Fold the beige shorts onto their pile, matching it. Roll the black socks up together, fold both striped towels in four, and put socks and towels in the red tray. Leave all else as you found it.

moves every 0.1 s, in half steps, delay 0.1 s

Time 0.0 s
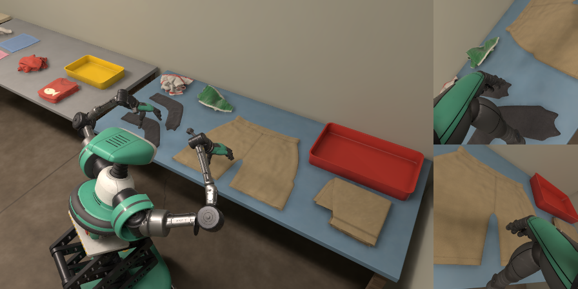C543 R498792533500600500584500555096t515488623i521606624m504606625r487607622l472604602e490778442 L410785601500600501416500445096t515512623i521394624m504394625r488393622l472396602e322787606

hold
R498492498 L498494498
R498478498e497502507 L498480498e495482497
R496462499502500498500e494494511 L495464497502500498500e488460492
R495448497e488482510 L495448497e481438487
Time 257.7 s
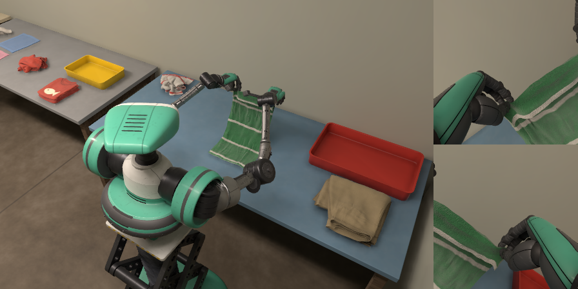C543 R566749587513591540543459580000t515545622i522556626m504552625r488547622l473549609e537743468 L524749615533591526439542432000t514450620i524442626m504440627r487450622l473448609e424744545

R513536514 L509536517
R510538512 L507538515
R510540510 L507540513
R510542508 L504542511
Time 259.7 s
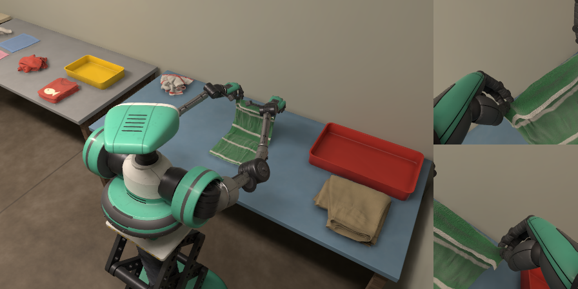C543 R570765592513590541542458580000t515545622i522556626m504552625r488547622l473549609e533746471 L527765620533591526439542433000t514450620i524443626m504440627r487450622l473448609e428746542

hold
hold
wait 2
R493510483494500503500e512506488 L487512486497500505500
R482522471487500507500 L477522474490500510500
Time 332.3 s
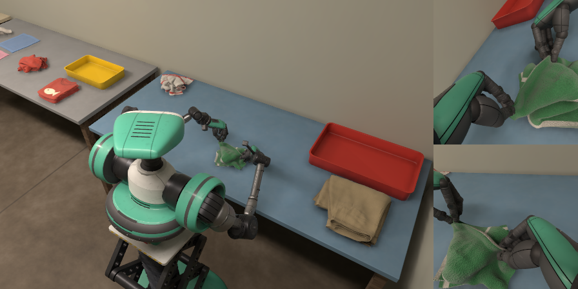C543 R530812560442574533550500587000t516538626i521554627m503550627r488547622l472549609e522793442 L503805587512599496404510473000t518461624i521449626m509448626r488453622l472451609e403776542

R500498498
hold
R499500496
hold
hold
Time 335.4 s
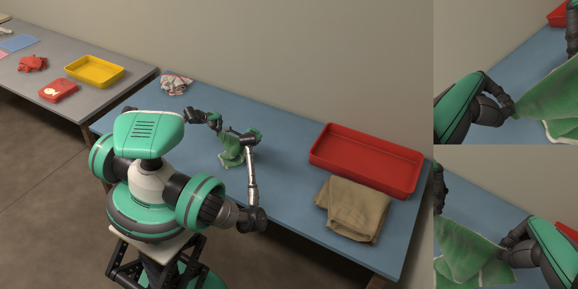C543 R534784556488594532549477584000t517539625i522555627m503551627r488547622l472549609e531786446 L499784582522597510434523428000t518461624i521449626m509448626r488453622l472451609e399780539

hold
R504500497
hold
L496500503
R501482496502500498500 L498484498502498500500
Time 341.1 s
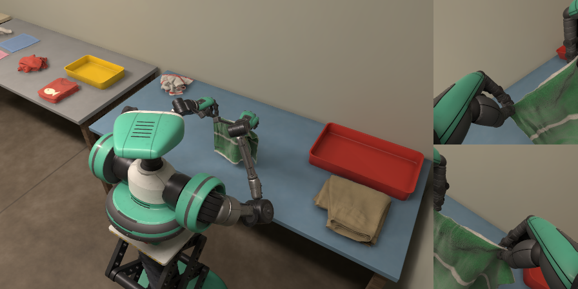C543 R531750545507590543543458580000t517540625i522555627m503551627r488548622l472549609e537779450 L496750569536590524441542431000t518461624i521449626m509448626r488453622l472451609e402776543

R498498500496502491500 L498500500497502496500
R496498501493506483500 L498500502494506491500
R496498501490508480500 L496500503492508489500
R496500501490508480500 L496498503490510488500
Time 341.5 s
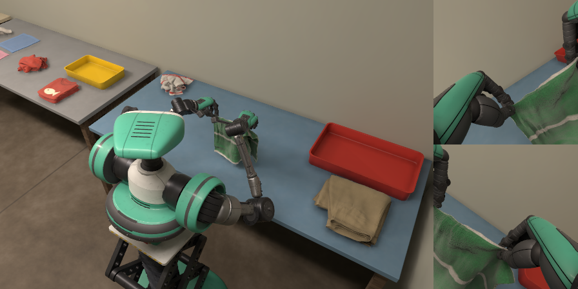C543 R531750545514590540542458580000t517540625i522555627m503551627r488548622l472549609e537778451 L496750569540589520441542431000t518461624i521449626m509448626r488453622l472451609e401777542

R496498501490508480500 L496498501490510488500
R496500501490508480500 L498500502490510490500
R496500503490508480500 L498502500490510490500
R496500503490508480500 L498500502490508490500
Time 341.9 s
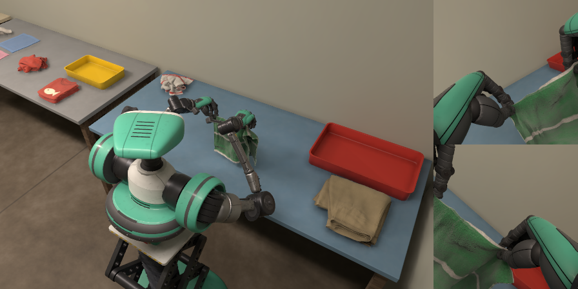C543 R530750545529590533541457581000t517540625i522555627m503551627r488548622l472549609e538775455 L496750569548587511439542432000t518461624i521449626m509448626r488453622l472451609e398779540

R496498501
R498498498497502494500 L500498500499502496500
hold
L500498498
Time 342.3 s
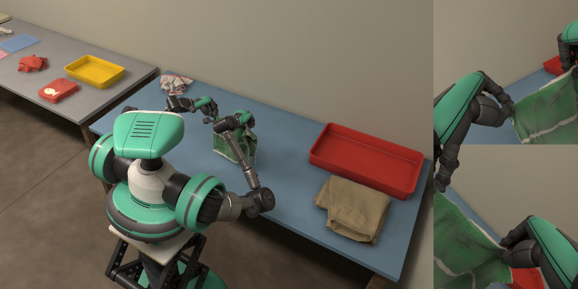C543 R530750545537589528540458581000t517540625i522555627m503551627r488548622l472549609e539772457 L496750569552585507439542433000t518461624i521449626m509448626r488453622l472451609e397780539

hold
hold
hold
hold
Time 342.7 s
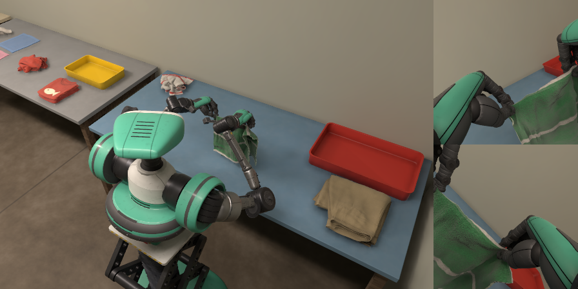C543 R530750545537589528540458581000t517540625i522555627m503551627r488548622l472549609e539772457 L496750569552585507439542433000t518461624i521449626m509448626r488453622l472451609e396780539

hold
B500499501
B499494505
B499486513
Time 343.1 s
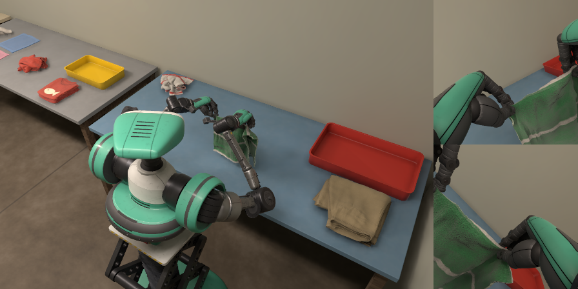C543 R530750545537589528540458581000t517540625i522555627m503551627r488548622l472549609e539772457 L496750569552585507439542433000t518461624i521449626m509448626r488453622l472451609e396780539

B498476523
B497466532
B496458539
B496451545
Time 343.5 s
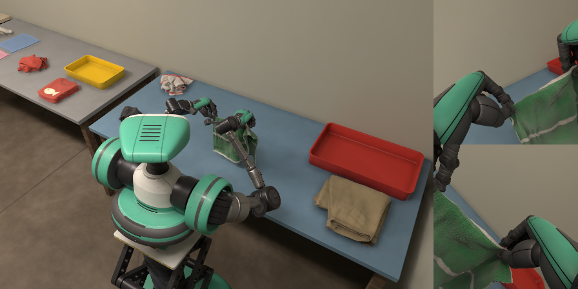C543 R531750545535589530534458584000t517540625i522555627m503550627r488547622l472549609e544772458 L495750567551585510444542429000t518461624i521449626m509448626r488453622l472451609e398780531

B497446551
B497441555
R502500502 B497439558
B496437559
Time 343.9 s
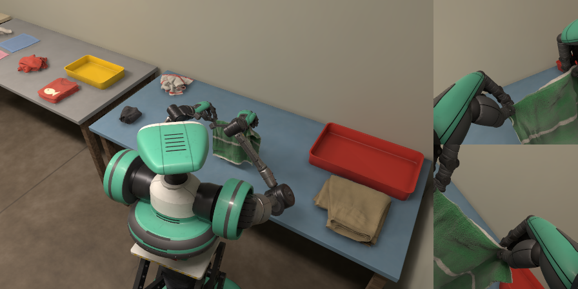C543 R533750545530589535522458588000t517540625i522555627m503550627r488547622l472549609e558772460 L495750561549585518455543422000t518461624i521449626m509448626r488453622l472451609e403780513

B496438559
B496439557
B496443554
B496447549
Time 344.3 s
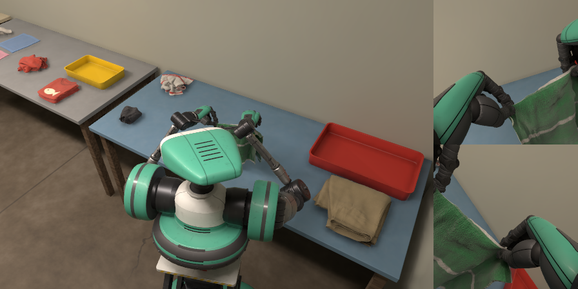C543 R536750544524589540507457590000t518540625i522555627m503550627r488547622l472549609e574772465 L495750554546585526468543415000t518461624i521449626m509448626r488453622l472451609e412780492

B497454544
B497461537
B498470529
Rm502484491 B498478520
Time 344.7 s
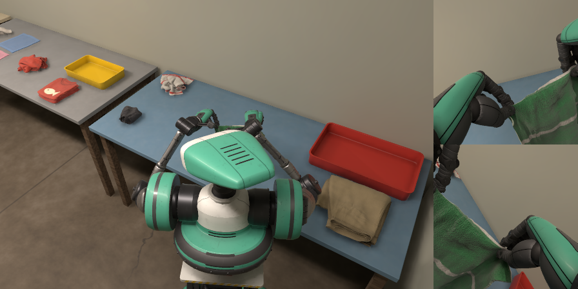C543 R538750545519589542497458590000t518540625i522555627m503550627r488547622l472549609e586772471 L497750549542585531478542412000t518461624i521449626m509447626r488453622l472451609e422780477

B499488511
hold
hold
hold
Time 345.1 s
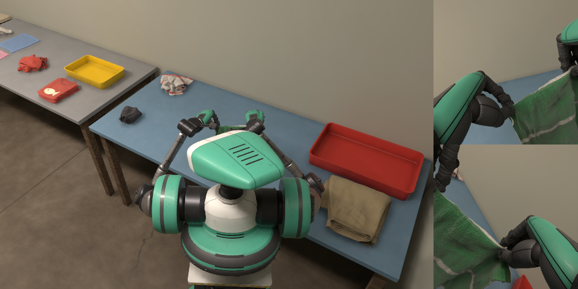C543 R539750545518589543494458590000t518540625i522555627m503550627r488547622l472549609e589772473 L497750548541585532481542412000t518461624i521449626m509447626r488453622l472451609e425780473

hold
hold
hold
hold
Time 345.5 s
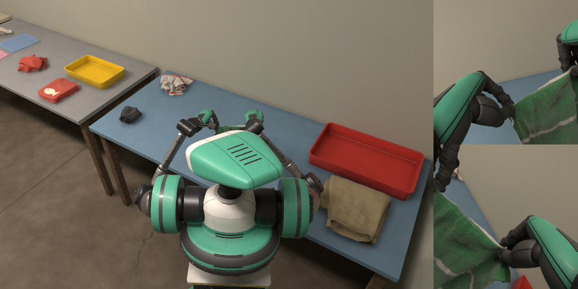C543 R538750545518589543494458590000t518540625i522555627m503550627r488547622l472549609e589772473 L497750548542585532481542412000t518461624i521449626m509447626r488453622l472451609e425780473

hold
hold
hold
R497504476502500500500 L497504476502500500500
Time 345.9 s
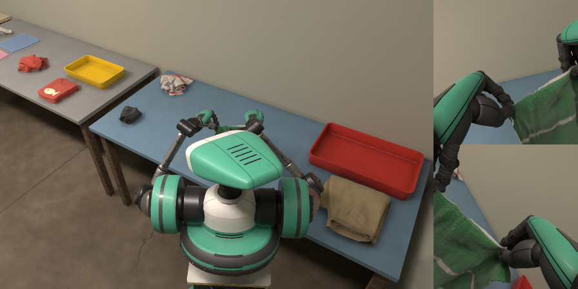C543 R538750545518589543494458590000t518540625i522555627m503550627r488547622l472549609e589772473 L497750548542585532481542412000t518461624i521449626m509447626r488453622l472451609e425780473

R493512454 L493510454
R490516447504500499500 L490516447504500499500
R490518457504498501500 L491516455
R492522471 L494520469504500497500
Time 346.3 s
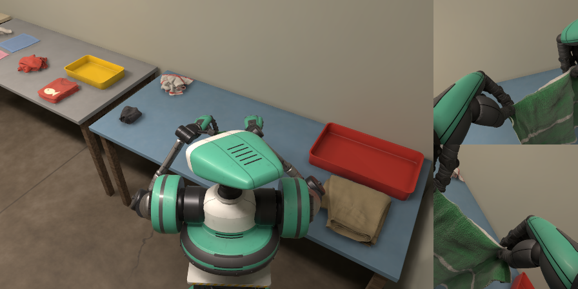C543 R537752538518588545494455589000t518540625i522555627m503550627r488547622l472549609e590775470 L495752541542584534481545413000t518461624i521449626m509448626r488453622l472451609e423783468

R496524480502500500500 L496522480
R498526488502500500500 L497526486502498500500
R497526493504500499500 L499526492502498500500
R499528504 L499528504502500500500
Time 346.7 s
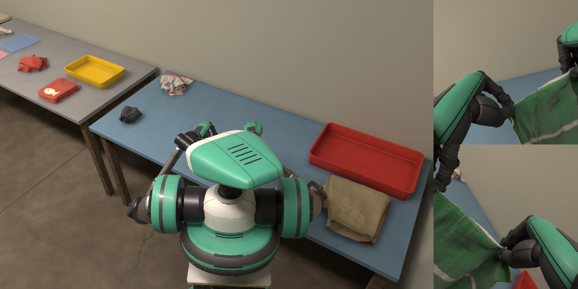C543 R536757534518587546494454589000t518540625i522555627m503550627r488547622l472549609e592778466 L494757537542583536482546413000t518461624i521449626m509448626r488453622l472451609e420786461

R501532518 L501532518
R503536538 L503536536
R503538550 L503540550
R505540556 L503540557
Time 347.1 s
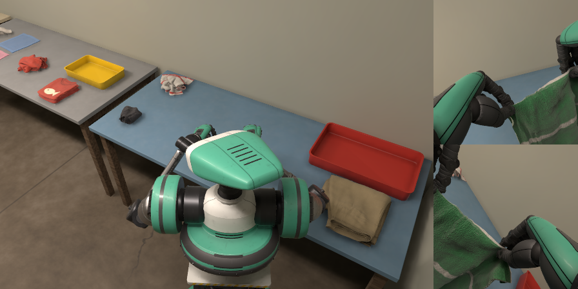C543 R536764539518586547494453588000t518540625i522555627m503550627r488547622l472549609e594780463 L495764541542583536481547414000t518461624i521449626m509448626r488453622l472451609e419788458

R505542556 L505542556
R504544554e502500500 L504542554
R504546552498498500500 L504544552
R504546552 L504548552498498500500
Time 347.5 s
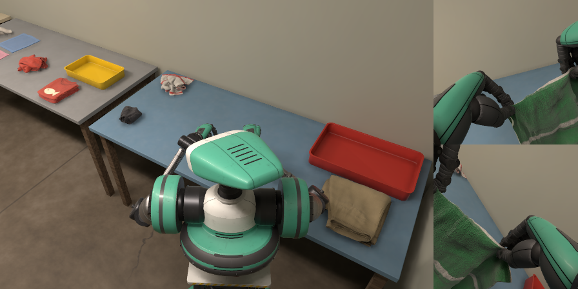C543 R537772550518587547494454588000t518540625i522555627m503550627r488547622l472549609e593781463 L495772553543583535481546413000t518461624i521449626m509448626r488453622l472451609e422788460

R502550553 L504550552
R502552553498500500500 L502552555498500500500
R502552553 L504552552
R504548552 L504550552498500500500
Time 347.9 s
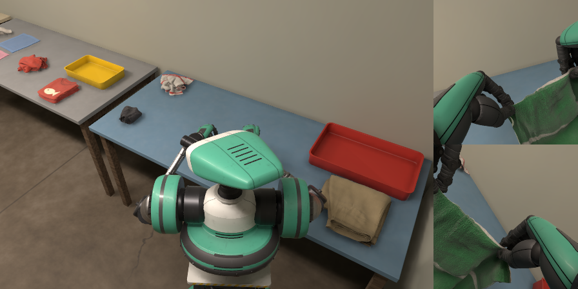C543 R538783561518588545493456589000t518540625i522555627m503550627r488547622l472549609e591781463 L496783564542584534481545413000t518461624i521449626m509448626r488453622l472451609e425789462

R503548550500500500500 L503548550
R503546550498500500500 L503546550498498500500
R503544548 L503544548
R503540546498498500500 L503542548
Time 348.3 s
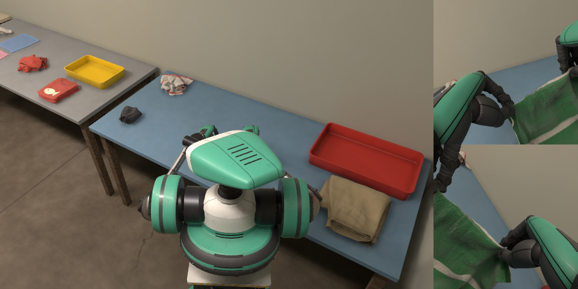C543 R538793571518588544494457590000t518540625i522555627m503550627r488547622l472549609e588781466 L497792574542585533481543412000t518461624i521449626m509447626r488453622l472451609e429788466

R503540546e483488517 L503542546498500500500
R503540546498500498500 L502540544
R504538544 L502538544498500502500
R502538542498500500500 L502538544498498502500
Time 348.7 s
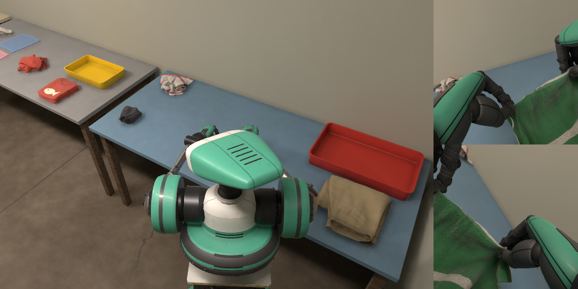C543 R539801581518589542493458591000t518540625i522555627m503550627r488547622l472549609e583779469 L498801583542585532481542411000t518461624i521449626m509447626r488453622l472451609e434785472

R502536542 L502534544
R502534542498498502500 L502534542498498502500
R504532542496498503500 L502532542497498505500
R506528542493496507500 L504530542495496507500
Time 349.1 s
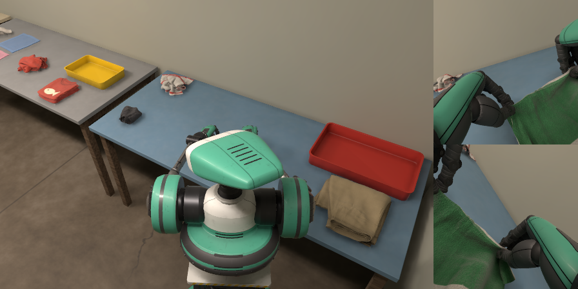C543 R540808589517590541493460591000t518540625i522555627m503550627r488547622l472549609e577777473 L498808592541586530481541411000t518461624i521449626m509447626r488453622l472451609e439781478

R505528540492496510500 L504528540494496509500
R505526540492496510500 L504526540494496511500
R503524536492496510500 L503522536496496511500
R502514522 L502514522498496509500
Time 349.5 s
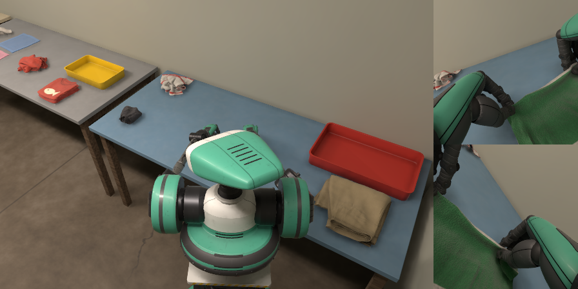C543 R540814598511593536493465593000t518540625i522555627m503550627r488547622l472549609e571772478 L499814600535590527480535409000t518461624i521449626m509447626r488453622l472451609e448774485

R501504508
hold
hold
hold
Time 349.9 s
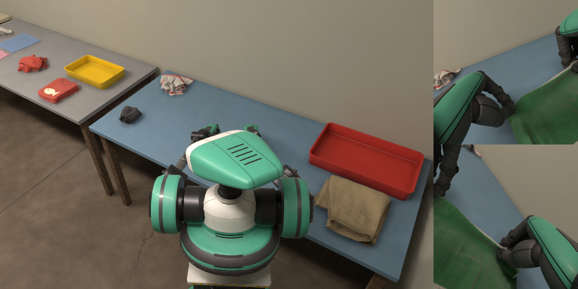C543 R540815599508593535493466594000t518540625i522555627m503550627r488547622l472549609e568769481 L499815602532591527481534408000t518461624i521449626m509447626r488453622l472451609e452770488

hold
hold
hold
R500500498
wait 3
R502500502500500502500t503541476i497474487m502488492r499502500l500502500 L500500502t502463479i498522489m496512493r499498500l500498501
Rt500519490i499490495m501501497r499511501l498510501 Lt499483492i499506497m496501497r499489501l498491502
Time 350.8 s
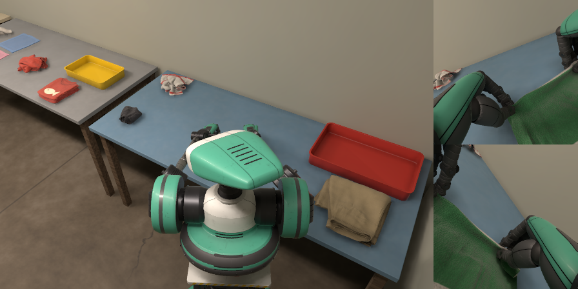C543 R540816599508593535493466594000t518540625i522555627m503550627r488547622l472549609e568769481 L499816602532591527481534408000t518461624i521449626m509447626r488453622l472451609e452770488

R501498504500498502500t498492498i499509498m501515499r499521500l499523501 L501498504502500502500t497508500i500487500m497487500r499477502l499481501
R501498504500498502500t497481500i499516500m502519500r500517500l501521500 L501496504t497517500i500482500m499480500r500477501l500479500
R501496506t497478500i499515498m502517499r501509499l502511499 L499496506t497520501i500480499m499482500r501487499l501487499
R501498508502500502500t498486500i500509499m501510499r501507499l501505499 L500496508500498502500t499513501i500490499m500491500l501493499
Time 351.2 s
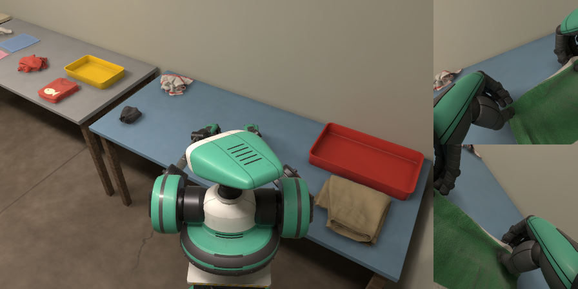C543 R541816600507593535493465594014t516534624i521564626m503563626r487565622l471569611e568768481 L499816603531591528481535408015t516467624i521438626m504436625r487433623l471433610e452770488

R500496510t500496500i500502499m500503500 L500496510t500504500m500498500l501497499
R502496510500500502500i500499500r500504500 L500496510502500502500i500502500
R500494510501498504500t500501501 L500494510502500502500t500499500
R502494512 L500494512502498502500
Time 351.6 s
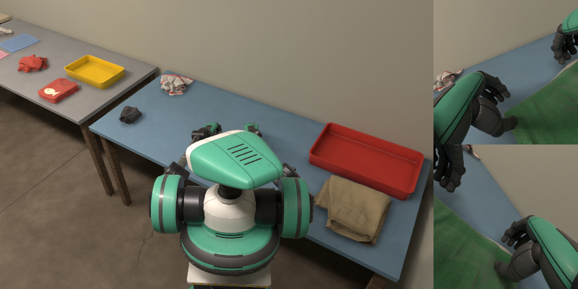C543 R541815602506593536493465593036t515521624i521572625m504572625r488571621l472573610e566766482 L499815605530591529481535408035t515478624i521428625m504428625r488429622l472426609e454767489

R503492514504500501500t500501500 L503492516504498501500
R501488518506500501500 L501488518506500501500
R500484520508500500500 L500482520508500499500
R502478520508500500500 L500476520508500499500
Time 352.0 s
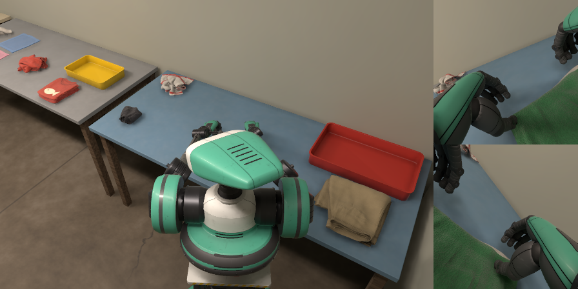C543 R541814605504592538493462592034t515522624i521571625m504572625r488572621l472574610e564763484 L499814608529590531481538409034t515478624i521429625m504428625r488429622l472426609e458763491

R504468511507500505500 L498470513507498503500
R507464503501498508500 L498464502503496506500
R513452491496498511500 L491454494500492510500
R515444485494498513500 L487444486498492513500
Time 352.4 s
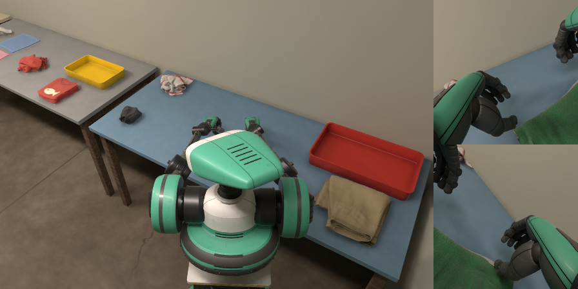C543 R542808608501591541494459591034t515522624i521571625m504572625r488572621l472574610e565762484 L499808611528589535481541411034t515478624i521429625m504428625r488429622l472426609e458762492

R518442478492498514500 L484440479496490513500
R519444474492498512500e557506489 L485444472494492511500
R514448467491498508500 L485450466491494508500
R511454459488500502500 L486454460491498504500
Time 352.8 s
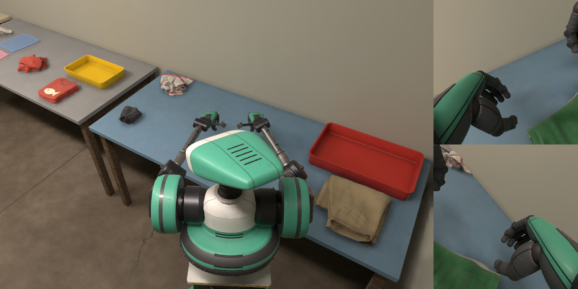C543 R545797604493593537496462593034t515522624i521571625m504572625r488572621l472574610e575764482 L495797607518592535484537409034t515478624i521429625m504428625r488429622l472426609e450766490

R502458449488500500500 L490458447488500502500e455510488
R498458437488500500500 L492460436488502502500
R494462426488500500500 L496462425486502503500
R492462416486500501500 L500466416486500501500
